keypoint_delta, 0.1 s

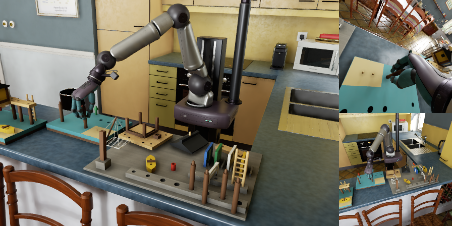R -322 413 1006, -2 100 0, -72 -2 -69, 10, tips 14 33 124, 24 56 125, 5 60 126, -10 43 56, -22 42 51. Base. Camera 496, 1 36 93, 100 -3 0

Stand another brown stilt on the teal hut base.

R500480501507500507494499494t500496500i501507500m500503499r500499504l500497504 B500500500
